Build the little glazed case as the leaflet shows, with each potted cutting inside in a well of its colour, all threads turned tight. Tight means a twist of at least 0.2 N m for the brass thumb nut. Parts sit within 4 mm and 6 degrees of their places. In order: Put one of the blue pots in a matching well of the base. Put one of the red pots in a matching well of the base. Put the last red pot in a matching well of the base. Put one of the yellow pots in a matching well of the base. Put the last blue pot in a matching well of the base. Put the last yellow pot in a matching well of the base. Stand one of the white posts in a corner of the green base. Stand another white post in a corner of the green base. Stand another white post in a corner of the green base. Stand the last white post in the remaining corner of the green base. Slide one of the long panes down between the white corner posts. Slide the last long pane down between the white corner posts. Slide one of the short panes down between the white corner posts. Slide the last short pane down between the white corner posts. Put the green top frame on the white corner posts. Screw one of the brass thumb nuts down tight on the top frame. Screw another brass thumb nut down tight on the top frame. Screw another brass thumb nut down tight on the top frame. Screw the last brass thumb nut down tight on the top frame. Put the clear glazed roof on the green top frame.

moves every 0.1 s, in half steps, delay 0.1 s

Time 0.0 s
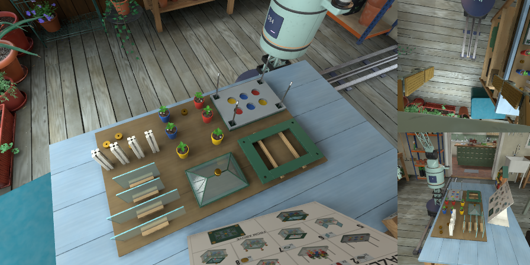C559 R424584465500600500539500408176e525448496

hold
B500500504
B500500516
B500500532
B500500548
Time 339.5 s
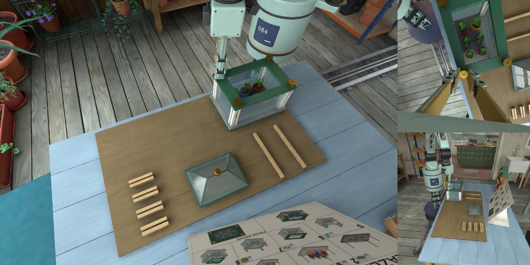C559 R514626384500600500483500401024e550442437

R498500500500584500500
R498500500500584502500
R498500500500582502500
R498500500498582500500
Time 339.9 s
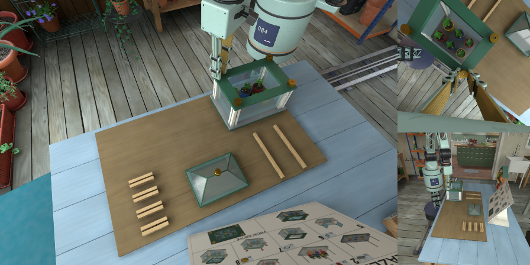C559 R514626384499600500429500429024e550442437

R498500500498584500500
R498500502500584500500
R498500500500584500500
R500498500500584500500
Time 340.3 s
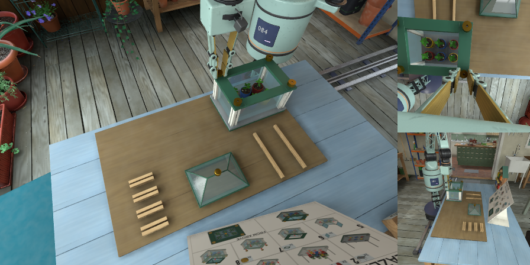C559 R514626384500600500402500483024e550442437

R500498500500584500500
R500498502500562500510
R500498502500500500500
R500498500500444500500
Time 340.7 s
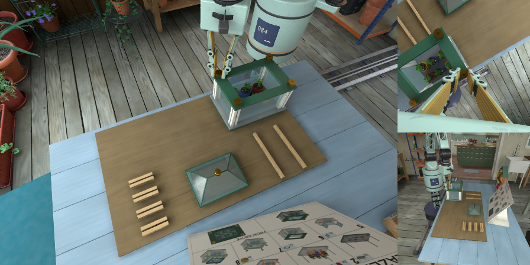C559 R514625385500600500405500531031e550441438

R500500500500420500500
R500502500500416500500
R500502500500416500500
R500500500500416500500
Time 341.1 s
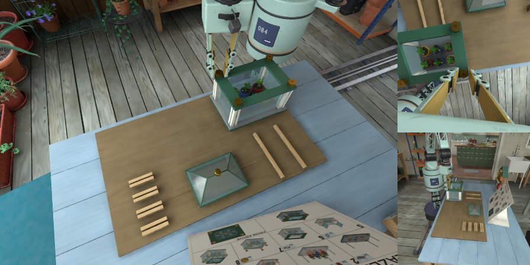C559 R514625385500600500403500475034e550442437

R500500500500416500500
R500500500500418500500
R500500500500418500500
R500500500500418500500
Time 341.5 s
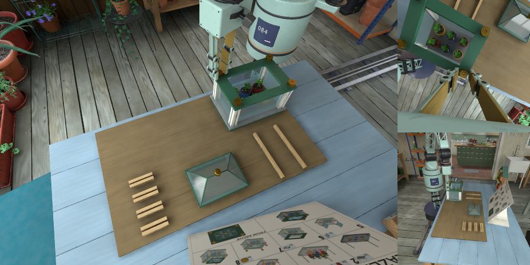C559 R514626384500600500436500423034e550442438

R500500500500418500500
R500500500500416500500
R500500500500416500500
R500500500500418500500
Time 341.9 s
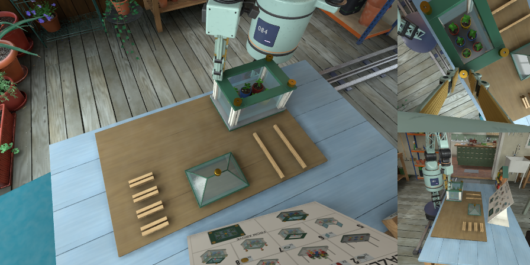C559 R514625384500600500491500400034e549441438

R500500500502416500500
R500500500502416500500
R500500500500418500500
R500500500500418500500
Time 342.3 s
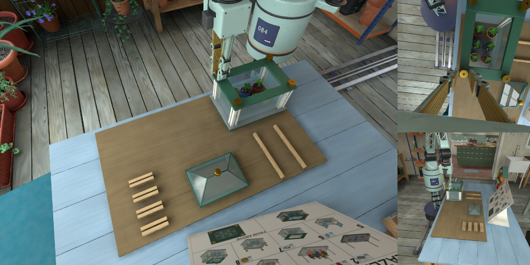C559 R514625384500600500551500414034e549442437

R500500500500418500500
R500500500500416500500
R500500500500416500500
R500500500500418500500
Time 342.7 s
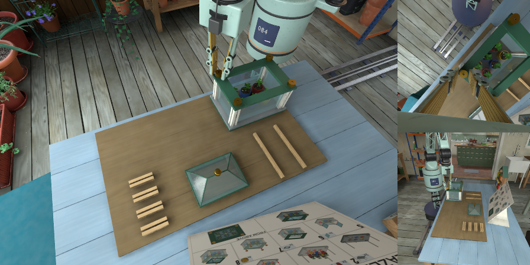C559 R514626385500600500591500459034e550442437

R500500500500418500500
R500500500500418500500
R500500500500418500500
R500500500500416500500
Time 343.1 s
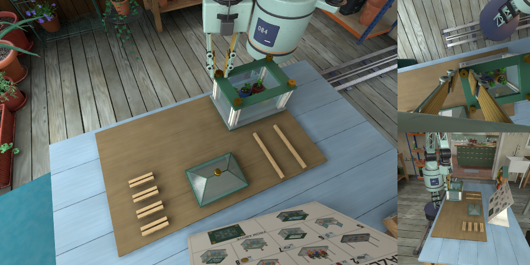C559 R514625384500600500598500518034e550442437

R500500500500416500500
R500500500500418500500
R500500500500418500500
R500500500500416500500
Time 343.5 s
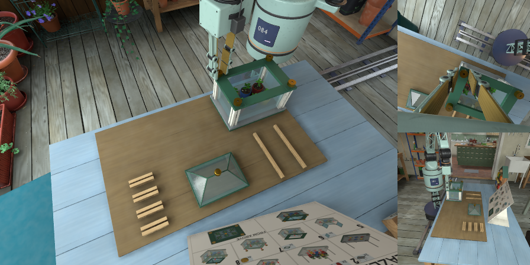C559 R514625384500600500570500571034e550442437

R500500500500416500500
R500500500500418500500
R500500500500418500500
R500500500500418500500
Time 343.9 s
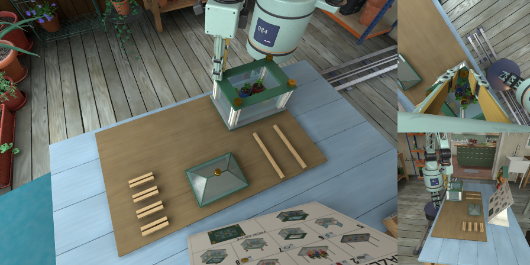C559 R514625384500600500516500599034e550442437

R500500500500418500500
R500500500500416500500
R500500502500416500500
R500500500500434500500
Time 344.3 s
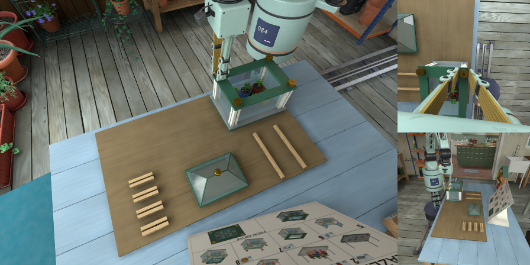C559 R514625384500600500456500590034e550441437

R500500500500466500500
R500500500500490500500
hold
hold
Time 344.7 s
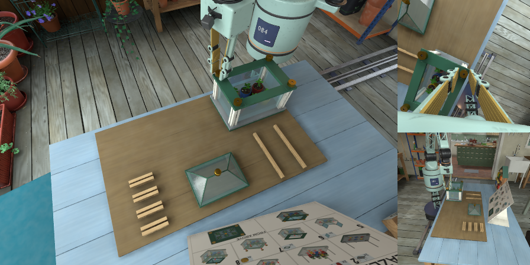C559 R514625385500600500436500577034e550442437

R500500500500536500486
R500500500500568500500
R500500500500584500500
R500500500500584500500
